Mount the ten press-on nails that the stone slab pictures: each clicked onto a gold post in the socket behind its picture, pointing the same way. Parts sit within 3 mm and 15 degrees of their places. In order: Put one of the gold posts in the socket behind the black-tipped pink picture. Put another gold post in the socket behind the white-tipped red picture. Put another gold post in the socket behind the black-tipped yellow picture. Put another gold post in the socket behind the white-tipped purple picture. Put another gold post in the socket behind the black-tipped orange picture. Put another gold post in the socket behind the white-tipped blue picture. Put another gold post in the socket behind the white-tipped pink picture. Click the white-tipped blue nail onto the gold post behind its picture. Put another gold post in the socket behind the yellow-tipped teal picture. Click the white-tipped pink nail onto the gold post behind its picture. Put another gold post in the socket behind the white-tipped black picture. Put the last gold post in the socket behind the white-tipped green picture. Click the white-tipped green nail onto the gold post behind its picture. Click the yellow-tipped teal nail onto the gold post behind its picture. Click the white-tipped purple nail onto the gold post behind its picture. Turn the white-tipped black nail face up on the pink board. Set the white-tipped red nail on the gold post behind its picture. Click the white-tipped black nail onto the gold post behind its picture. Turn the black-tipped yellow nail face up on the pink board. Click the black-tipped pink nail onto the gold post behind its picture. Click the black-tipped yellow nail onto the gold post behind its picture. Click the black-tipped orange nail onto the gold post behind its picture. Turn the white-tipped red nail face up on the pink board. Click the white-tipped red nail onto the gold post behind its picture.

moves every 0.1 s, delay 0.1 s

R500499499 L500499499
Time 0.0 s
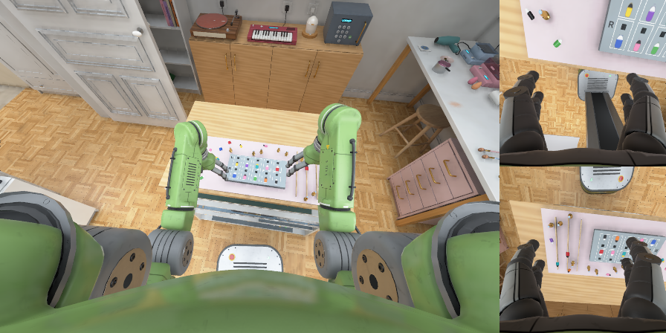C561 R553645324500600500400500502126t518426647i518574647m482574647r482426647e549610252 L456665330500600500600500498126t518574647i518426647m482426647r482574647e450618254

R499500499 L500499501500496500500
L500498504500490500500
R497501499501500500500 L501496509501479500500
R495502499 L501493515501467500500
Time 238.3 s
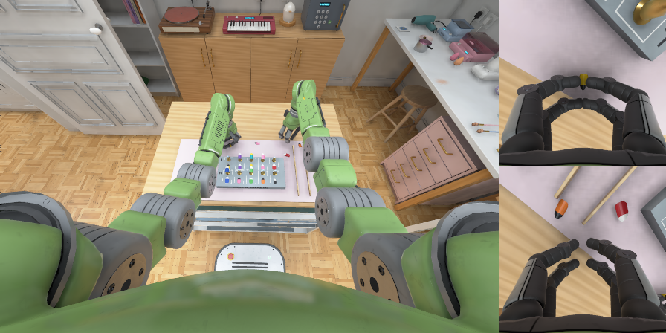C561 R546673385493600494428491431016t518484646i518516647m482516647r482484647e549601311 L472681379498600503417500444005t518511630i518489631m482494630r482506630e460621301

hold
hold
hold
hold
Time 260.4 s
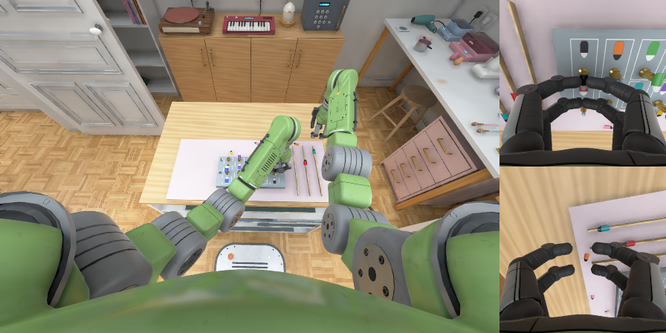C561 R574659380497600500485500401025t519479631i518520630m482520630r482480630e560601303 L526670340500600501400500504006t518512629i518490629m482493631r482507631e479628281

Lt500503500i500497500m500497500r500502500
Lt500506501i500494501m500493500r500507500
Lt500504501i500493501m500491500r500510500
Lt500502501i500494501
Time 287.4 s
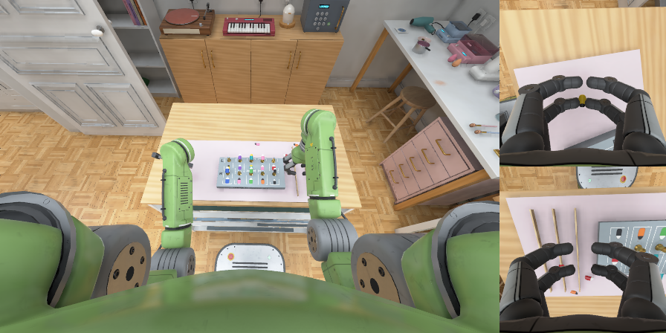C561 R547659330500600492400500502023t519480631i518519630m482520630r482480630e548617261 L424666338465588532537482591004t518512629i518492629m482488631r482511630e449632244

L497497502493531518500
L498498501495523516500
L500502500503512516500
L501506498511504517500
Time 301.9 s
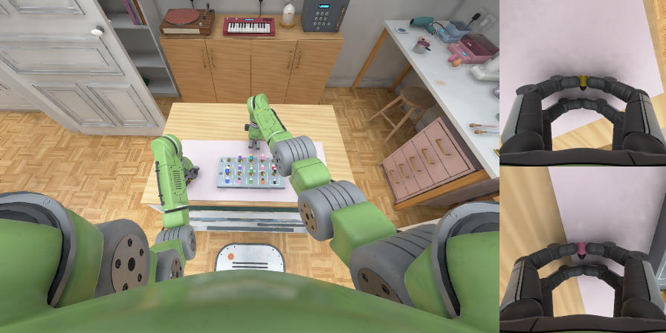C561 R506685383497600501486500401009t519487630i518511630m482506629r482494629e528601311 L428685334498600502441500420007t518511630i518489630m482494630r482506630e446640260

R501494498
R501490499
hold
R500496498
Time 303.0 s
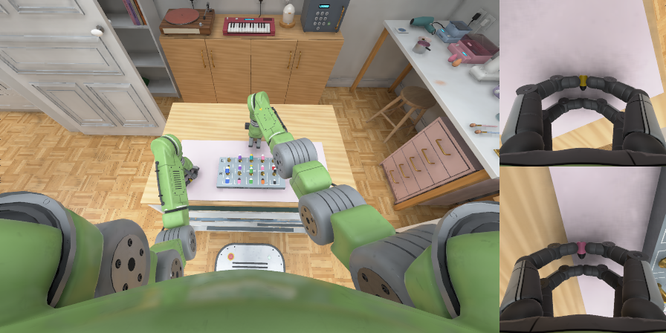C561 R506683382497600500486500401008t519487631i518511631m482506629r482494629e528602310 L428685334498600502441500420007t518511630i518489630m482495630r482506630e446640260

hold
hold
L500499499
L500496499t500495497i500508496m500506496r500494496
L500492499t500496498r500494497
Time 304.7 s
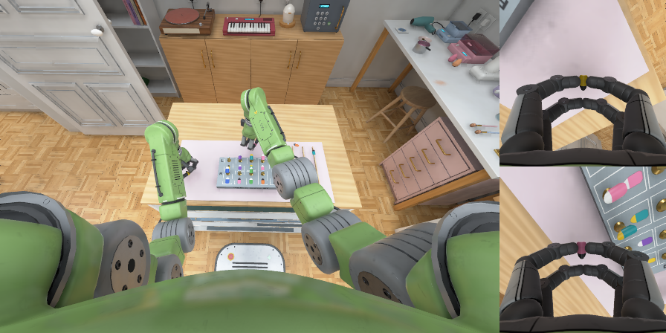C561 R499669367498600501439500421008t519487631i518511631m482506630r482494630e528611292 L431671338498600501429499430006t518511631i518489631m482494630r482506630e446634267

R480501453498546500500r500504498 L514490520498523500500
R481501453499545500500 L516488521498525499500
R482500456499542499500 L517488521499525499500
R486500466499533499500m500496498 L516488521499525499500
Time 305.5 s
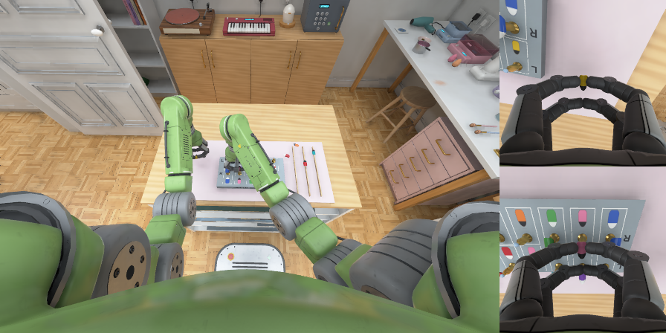C561 R487669340500600501400500500008t519487631i518511631m482506630r482494630e527621276 L443663354499600496401499488006t518511631i518489631m482494630r482506630e448623284

R501500499 L507494509500512499500
L505496505500508499500
L503497502500505499500
L502498501
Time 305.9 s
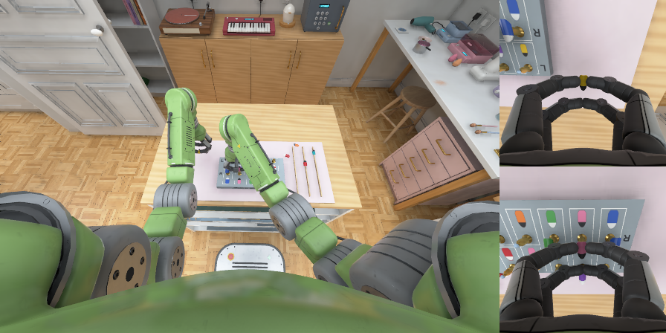C561 R487669340500600500400500500008t519487631i518511631m482506630r482494630e527621275 L445661358500600495400500504006t518511631i518489631m482494630r482506630e448620287

hold
L501499499
hold
Rt500505497i500493496m500495497r500505497
R501501500t500506496i500492495m500493496r500507496
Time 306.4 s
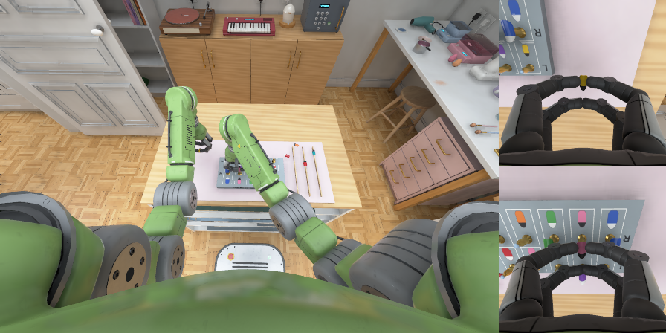C561 R487669340500600500400500500008t519487631i518511631m482506630r482494630e527621275 L445661358500600495400501505006t518511631i518489631m482494630r482506630e448620287

R500503500i500491495
R500505500t500507496i500490495m500492496r500508496
R500506500
R501507499
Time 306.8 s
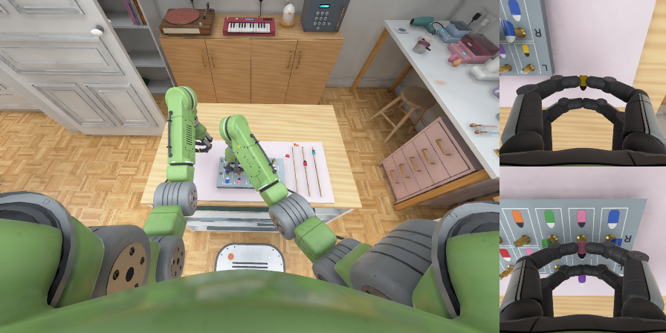C561 R487671341500600500400500500008t519487631i518511631m482506630r482494630e527621276 L445661358500600495400501505006t518511631i518489631m482494630r482506630e448620287

R501508499
R502508499
Rt500505498i500493497m500494497r500506497
hold
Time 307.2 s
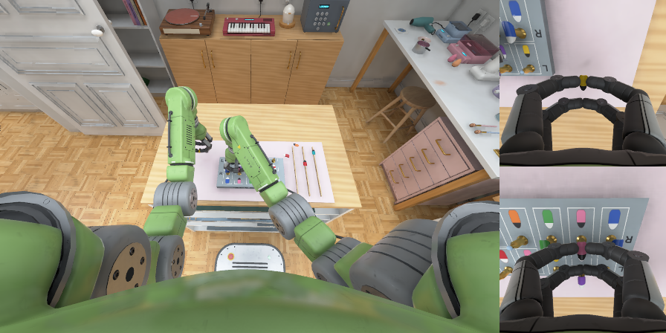C561 R487672341500600500400500500007t519488630i518511630m482506630r482494630e527622276 L445661359500600496400501505006t518511631i518489631m482494630r482506630e448620288

R501505499
R501505499499500500500
R501506499495500500500t500504499i500494498m500495497r500505497
R501508499491500500500e498499507 Le500489497
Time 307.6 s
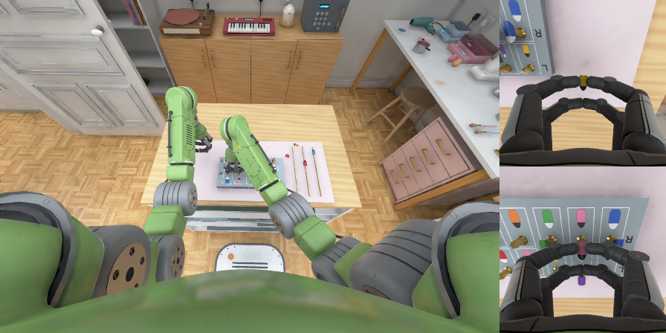C561 R487672341500600497400500500007t519488630i518511630m482506630r482494630e527621278 L445661359500600496400501505006t518511631i518489631m482494630r482506630e448620288

R501510499489500500500
R501511499489500499500
R502512499493500499500
R502511499
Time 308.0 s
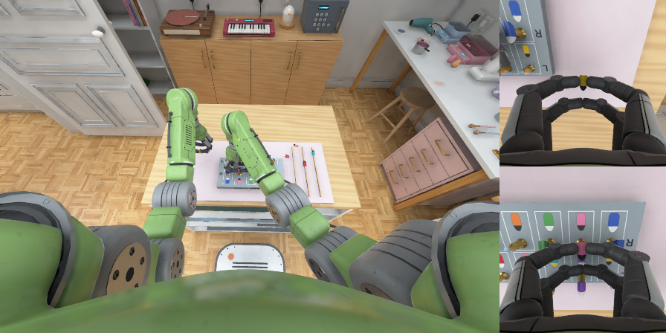C561 R487675341500599484400500500008t519487629i518511629m482506630r482494630e524620284 L445662359500600496400500505006t518511631i518489631m482494630r482506630e448619287

R502509498500500500500
hold
hold
hold
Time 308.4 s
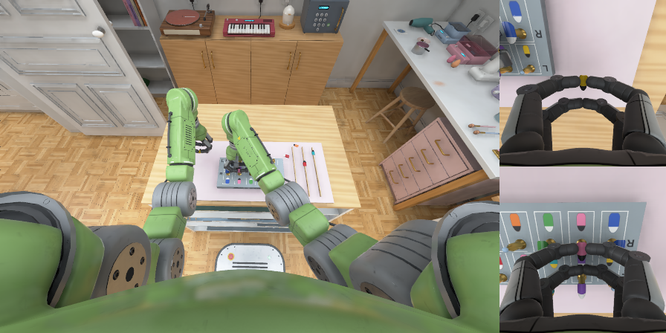C561 R487675341499599484400499500008t519487629i518511629m482506630r482494630e524620285 L445662359500600496400500505006t518511631i518489631m482494630r482506630e448619287

R501504498504500499500
R501499498507500499500
R501497498506500500500
R501497498t500503499i500495499m500496498r500504498
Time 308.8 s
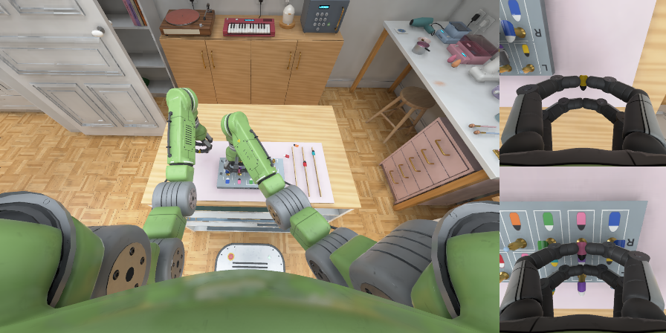C561 R487674341500599489400500500007t519488630i518511630m482506630r482494630e526621281 L445662359500600495400501505006t518511631i518489631m482494630r482506630e448618287

Rt500501499i500498499m500499499r500501499
Rt500499499i500500499m500501500r500499500
Rt500498499i500502499m500501500r500499500
Rt500497499i500503499m500502500r500498500
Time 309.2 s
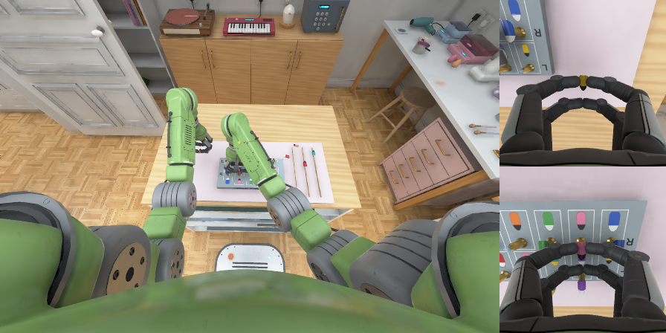C561 R487674340500600490400500500008t519487630i518511630m482508631r482493631e526622280 L445662358500600495400501505006t518511631i518489631m482494630r482506630e448618286

R501499499t500497500i500504500m500502500r500498500
Rt500494500i500507500m500507500r500493500
Rt500495501i500507501m500510500r500489500
Rt500498501i500504501m500509500
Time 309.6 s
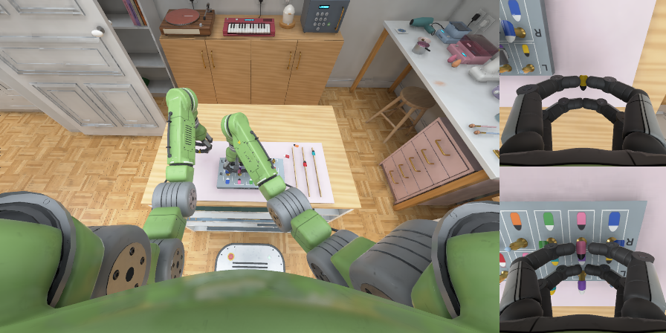C561 R487674340500599490400500500020t519481630i518517630m482513631r482487631e526622280 L445662358500600495400501505006t518511631i518489631m482494630r482506630e448618286

hold
hold
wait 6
R501498499
R501496499
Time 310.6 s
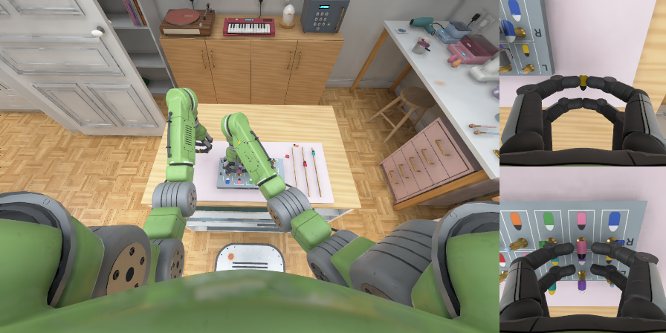C561 R487674340500599490400500500022t519481630i518519630m482519631r482481631e526621280 L445662358500600495400501505006t518511631i518489631m482494630r482506630e448618286

R501491499
R502488499500499500500 L502500499
R508490503500496500500 L508501498
R518494509501490501500 L517503498
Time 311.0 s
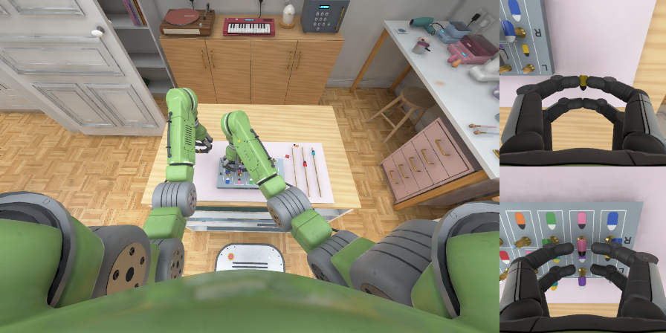C561 R487671340500600490400500500022t519481630i518519630m482519631r482481631e526620280 L446662358500600495400501505006t518511631i518489631m482494630r482506630e448619286

R533497519502481502500 L533508498
R547499526502472503500t500498500i500501500m500502500r500498500 L548512499
R557500532503466503500 L555514499
R561500534503464503500r500499500 L554513498
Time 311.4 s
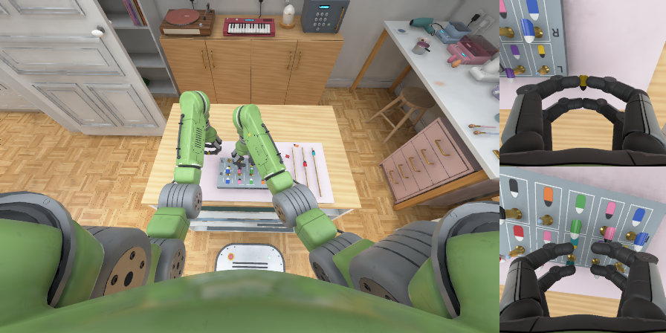C561 R502670349499600492405497469023t519480630i518519630m482520631r482480631e533618284 L460666358500600495400500505006t518511631i518489631m482494630r482506630e455622286

R561499535503463503500 L541510498
R561498534504463502500 L526505498
R561499534504463502500 L511502498
R559501534504463501500
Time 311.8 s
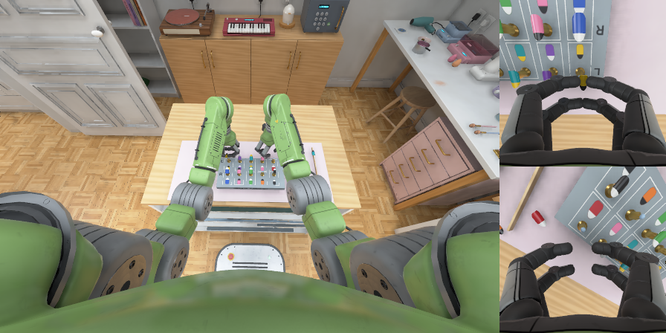C561 R527670364498600496433495426025t519479630i518520630m482521631r482480631e541614291 L475670357500600495400500505006t518511631i518489631m482494630r482506630e459623286

R557511534504465501500
R553522531504468501500
R541523523504475500500
R526516514504484500500
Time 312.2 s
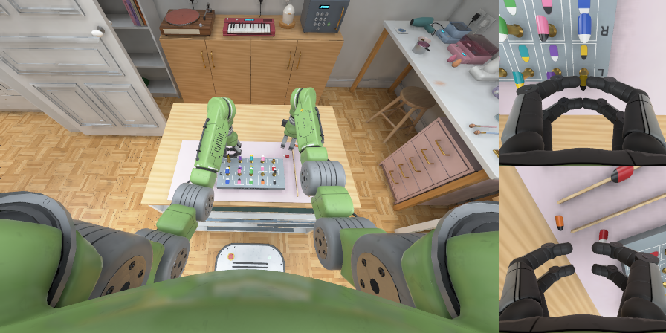C561 R550676377497600498474497403025t519479630i518520630m482521631r482480631e550609302 L475670357500600496400500505006t518511631i518489631m482494630r482506630e459623286

R511508506502492499500 L500499499
hold
hold
R499499498501500500500
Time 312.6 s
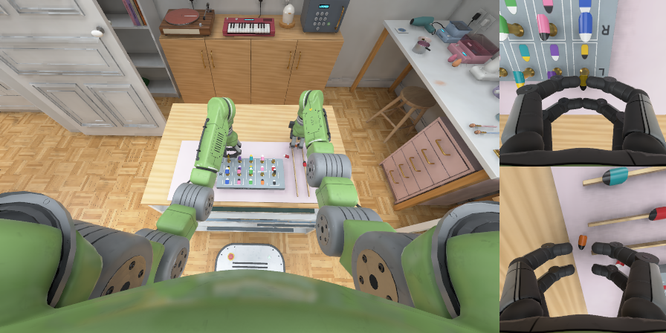C561 R554679380497600500485499401025t519479630i518520630m482521631r482480631e551609303 L475670357500600496400500505006t518511631i518489631m482494630r482506630e459623286

hold
hold
hold
hold
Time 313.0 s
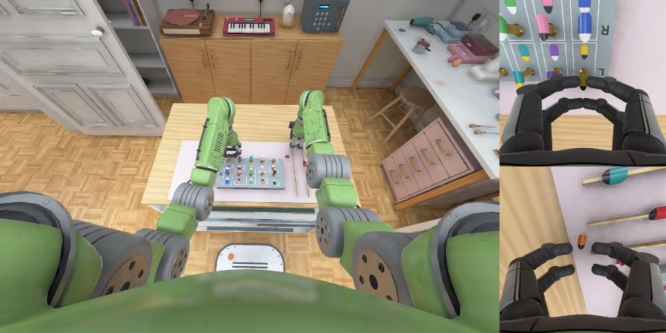C561 R554679380497600501485500401025t519479630i518520630m482521631r482480631e552609302 L475670357500600495400500505006t518511631i518489631m482494630r482506630e459623286

hold
R498499498 L498499499
hold
hold
hold
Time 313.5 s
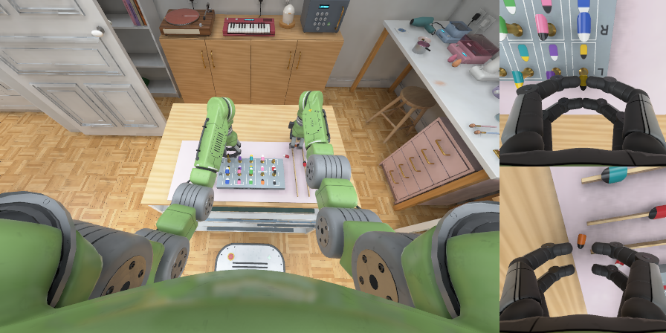C561 R554679380497600500485500401025t519479630i518520630m482521631r482480631e551609302 L475670358500600495400500505006t518511631i518489631m482494630r482506630e459623286

R500512499 L499502499t500495497i500507497m500506497r500494497
R500523499 L498504500t500494497i500508496m500507496r500493496
R499522499 L498505500t500494496
R499511500 L499506500t500493496i500510495m500508495r500492495
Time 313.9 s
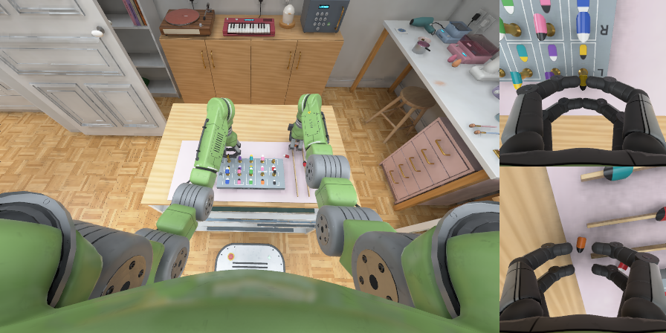C561 R554685380497600500485500401025t519479630i518520630m482521631r482480631e551611304 L474671358500600495400500505006t518511631i518489631m482495630r482506630e458624286

L499506499
R500503498t500503501i500497501m500497500r500503500 L500506498
Rt500505501i500496501m500495500r500505500 L500504499r500492496
Rr500505500
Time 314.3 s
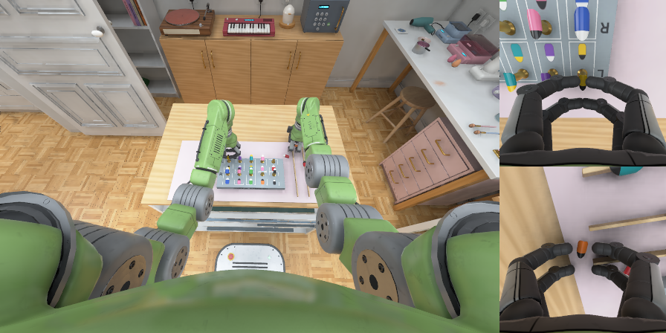C561 R554687381497600501485500401024t519480630i518520630m482520631r482481631e552611304 L475674358500600496400501505005t518510630i518490630m482495630r482506630e459625287

Rt500504500i500495500m500495500r500505500 Lt500497499i500506498m500505498r500495498
Ri500495500m500495500r500505500
Rt500503500m500495500r500505500
Ri500496501m500495500r500505500
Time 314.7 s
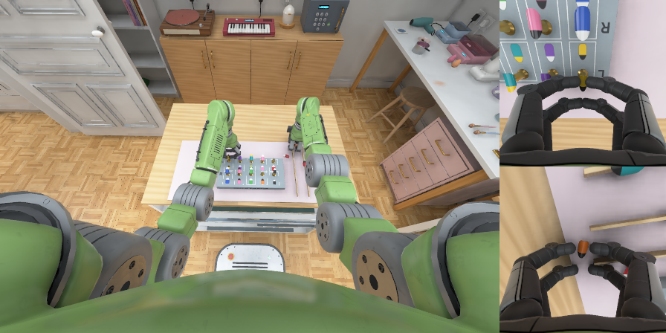C561 R554687381497600501485501401016t519484630i518516630m482514631r482487631e551611304 L475673358500600496400501505005t518510630i518490630m482494631r482506630e458625287

Rt500503501i500496501m500495500r500505500
Rt500504501i500496501m500495500r500505500
Rt500504500i500495500m500495500r500505500
Rt500504500i500495500m500495500r500504500
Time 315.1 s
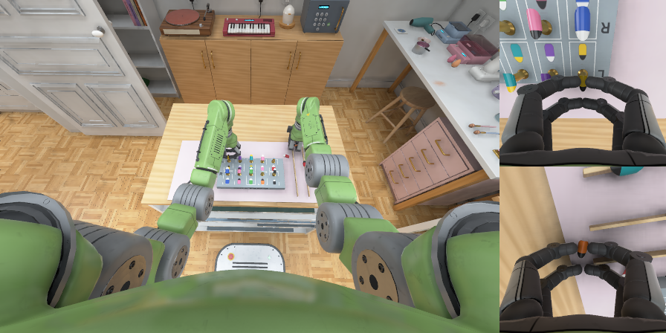C561 R554686381497600501485501401010t519487631i518513631m482508631r482493631e551611305 L475673358500600496400501505005t518510630i518490630m482494631r482506630e459625287

Rt500504500i500495500
Rt500501499i500497499m500497498r500503498
Rt500503498i500494497m500494496r500506496
Rt500505497i500491495m500492494r500509494
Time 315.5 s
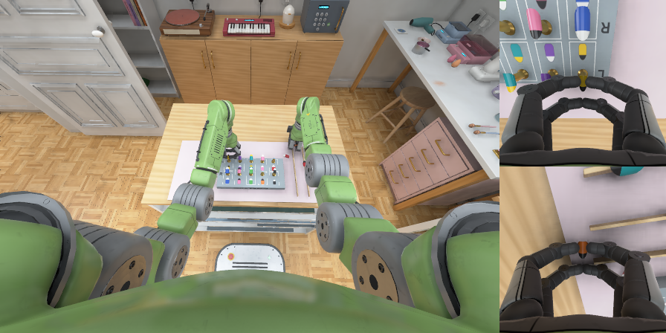C561 R554687381497600501485500401008t519488630i518512630m482506631r482494631e551611305 L475673358500600496400501505005t518510630i518490630m482494631r482506630e459625287

Rt500505497
Rt500506497m500491495r500509495
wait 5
L499503499i500506497m500505497
L499505499
L499506499
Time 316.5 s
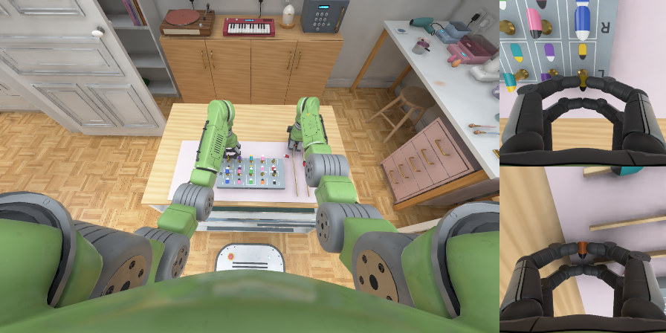C561 R554687381497600501485501401008t519488630i518512630m482506631r482494631e551611304 L475673358500600496400501505005t518510630i518490630m482494631r482506630e459625287

L499506498
L499506498
hold
hold
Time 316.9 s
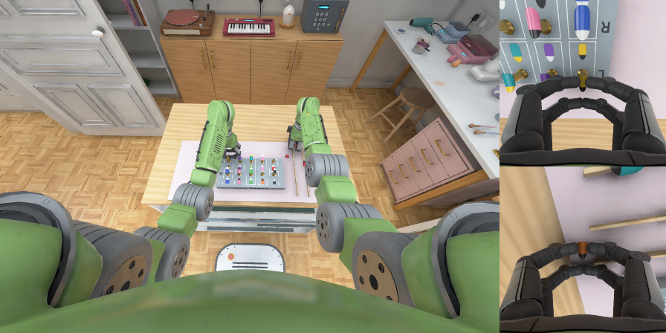C561 R554687381497600501485501401008t519488630i518512630m482506631r482494631e551611305 L474674359500600496400501505005t518510629i518489629m482494631r482506630e458625287

L499507498
L499508498
L499509498
L499509499
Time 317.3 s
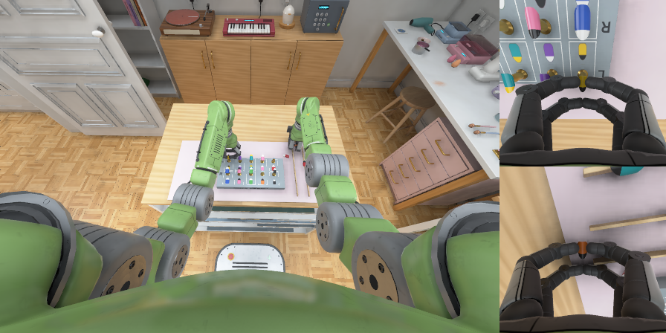C561 R554687381497600501485501401008t519488630i518512630m482506631r482494631e551611305 L474674359500600496400501505005t518510629i518489629m482494631r482506630e458625287

L499509498
L499509498
hold
hold
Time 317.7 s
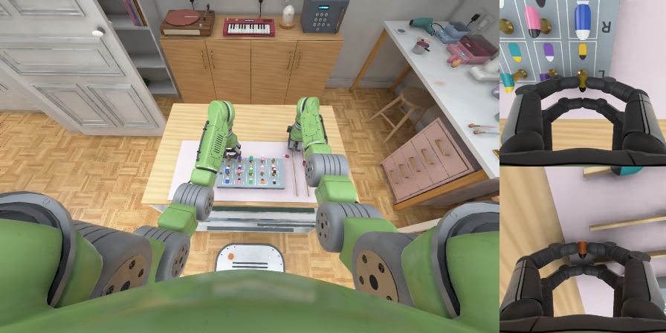C561 R554687381497600501485501401008t519488630i518512630m482506631r482494631e551610305 L475674359500600496400501505005t518510628i518489629m482494631r482506630e458625288

R500501497
R500498497t500505497m500492495r500508495
R500494498
R499490500i500492496m500493496r500507496
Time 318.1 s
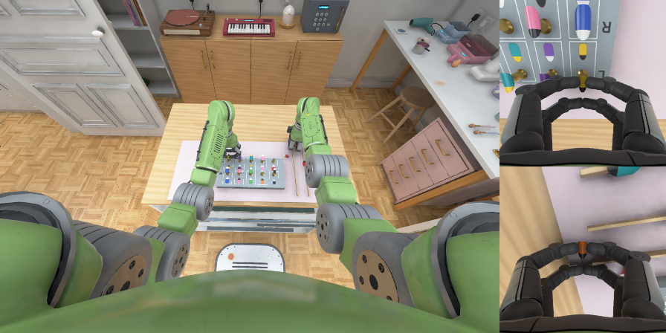C561 R554686380497600501485500401008t519488631i518512631m482506631r482494631e551611304 L474674359500600496400501505005t518510628i518489628m482494631r482506630e458625288

R499492500
hold
hold
hold
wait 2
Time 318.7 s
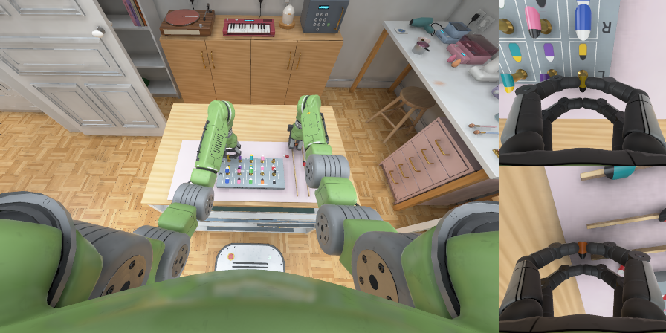C561 R554684381497600501485500401008t519488631i518512631m482506631r482494631e551610304 L474674359500600496400501505005t518510628i518489628m482494631r482506630e458625288

R500501501
hold
hold
hold
R498488499500502500500 L499504497
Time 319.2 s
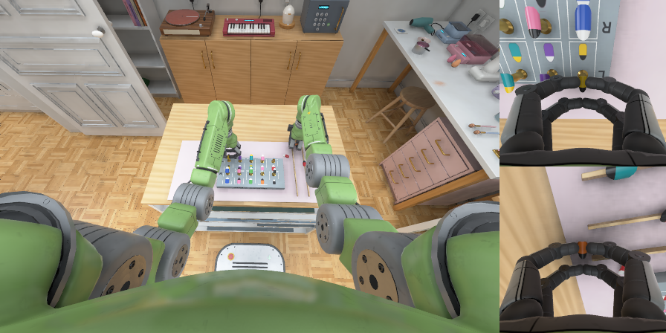C561 R554684381497600501485500401008t519488631i518512631m482506631r482494631e551610304 L474674359500600496400501505005t518510628i518489628m482494631r482506630e458625288

R495477497500504500500 L499501497
R491472492500507500500 L499499497
R488477486499511500500 L499498497t500498500i500505499m500504498r500496498
R483485481499517500500 Lt500499499i500502499m500501499r500499499
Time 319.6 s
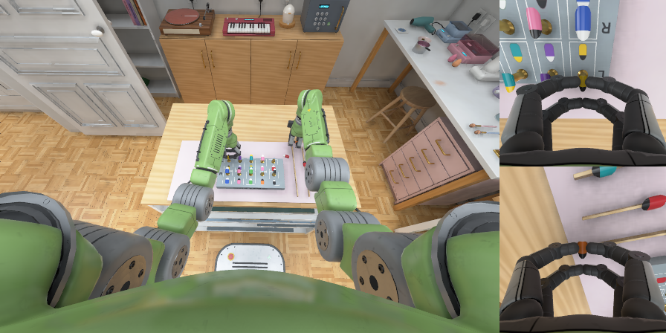C561 R551675377497600501475500403008t519488631i518512631m482506631r482494631e550611299 L474674358500600495400500505005t518510630i518490630m482494631r482506630e458625286

R479492478499521499500 Lt500500499i500499499m500499500r500501500
R474497473499526499500 Lt500501499i500498499m500499500r500501500
R471497470499529500500 Lt500503500i500497500m500498500r500502500
R468498468499532500500 Lt500503500i500497500m500498500r500502500
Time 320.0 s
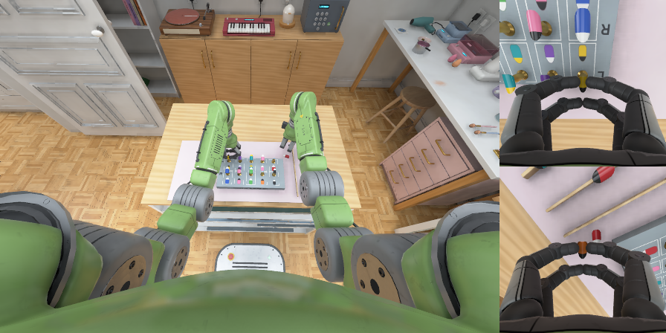C561 R541673368498600501443500418008t519488631i518512631m482506631r482494631e546616289 L474674358500600495400500505008t518512629i518488629m482493631r482508631e458625286

R468497468499532500500 Lt500506500i500493500m500493500r500507500
R468498467498532500500 L500498499i500491501m500490500r500509500
R468498467498532500500 L500496499t500503501r500508500
R469497468499532500500 L500491499t500501501i500498501
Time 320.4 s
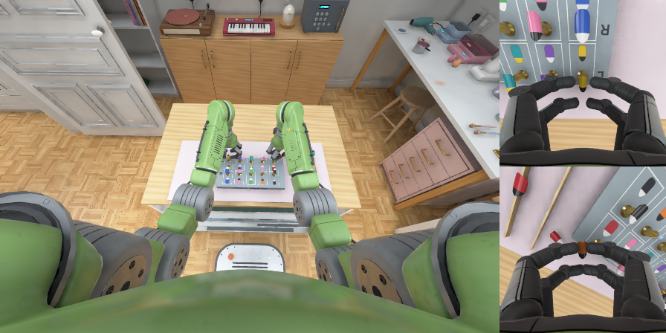C561 R530672356499600501416500446008t519488631i518512631m482506631r482494631e543621281 L475673358500600495400500505020t518517629i518481630m482486631r482515631e459625286

R470497469499531500500 L499488499t500501501i500502500
R473498473499527500500 L497489496i500503500
R477498477499523500500 L494493493
R482499482499518500500 L490494487499500500500
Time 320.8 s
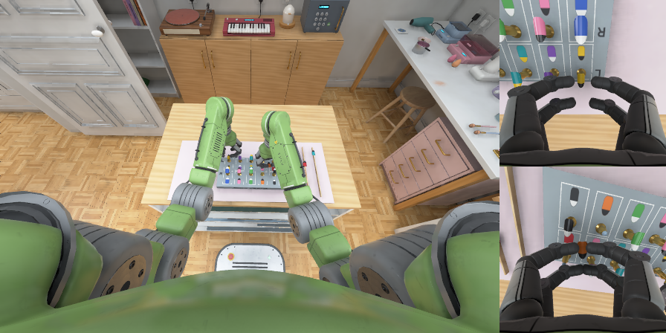C561 R517671344500600501401500488008t519488631i518512631m482506631r482494631e539625271 L473669357500600496400501505021t518518631i518482630m482482631r482518631e458624286

R487499486499513500500 L484493481t500502500i500498500m500497500r500503500
R492499491499508500500 L478490473499499500500t500504500i500496500m500496500r500504500
R496499495500504500500 L474489468t500502500i500497500m500497500r500502500
L472487465498499501500t500506500i500494500m500494500r500506500
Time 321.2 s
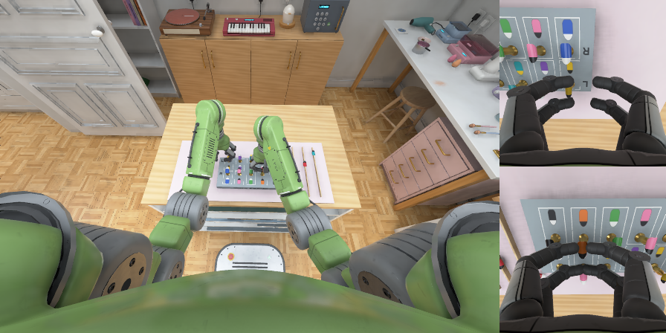C561 R513670340500600500400500502008t519488631i518512631m482506631r482494631e538626269 L465665347501600495400501504026t518521631i518479630m482479631r482521631e454624276

L472488466498499501500t500501500i500498500m500498500r500502500
L475489470498499501500t500506500i500494500m500494500r500507500
L480492476498499500500t500501500i500499500m500499500r500501500
L486494484t500506500i500494500m500494500r500506500
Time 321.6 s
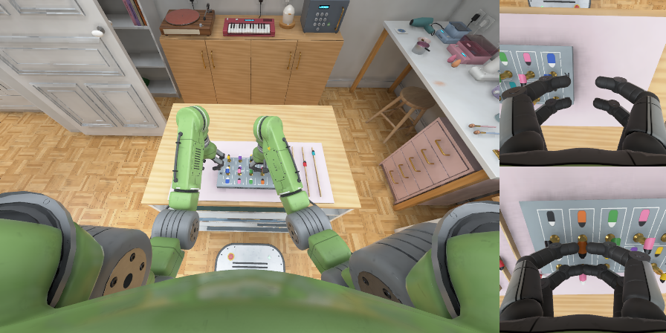C561 R513670340500600500400500502008t519488631i518512631m482506631r482494631e538626270 L455661335500600493400501503035t518526631i518474631m482474631r482526631e451621266

L492497490t500507501i500493501m500493501r500507501
L497498495499500501500m500493501
L499499498
Rt500504498m500494496
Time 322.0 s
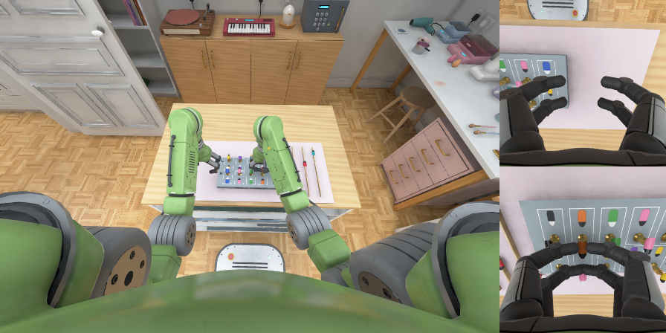C561 R513670340500600500400500502008t519488631i518512631m482506631r482494631e538626270 L453660333500600492400500502048t518532632i518468631m482468632r482532632e450620264

hold
hold
hold
R501499498
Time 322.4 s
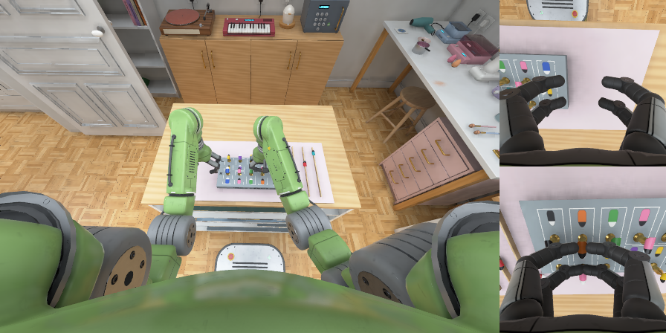C561 R513670340500600500400500502008t519488631i518512631m482506630r482494631e538626269 L453660333500600492400500502049t518533632i518468631m482467632r482532632e450620264

L501500499
R501499498
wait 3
R500501500500501500500
R500503501500502500500
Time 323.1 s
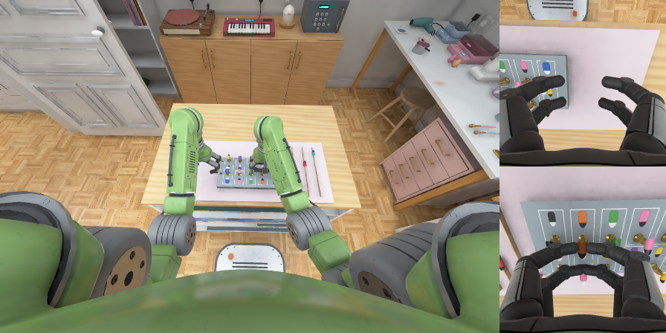C561 R513670340500600500400500502008t519488631i518512631m482506630r482494631e538626269 L453660333500600492400500502049t518533632i518468631m482467632r482532632e450620264

R500505501
R500506500
R500507499
R500508498
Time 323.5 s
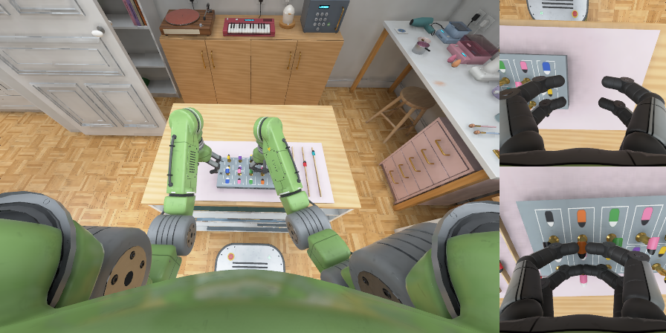C561 R513672341500600500400500504007t519488630i518512630m482506630r482494631e538627270 L453660333500600492400500502049t518533632i518468631m482467632r482532632e450620264

R501507498
hold
Ri500495499m500494497r500506497
hold
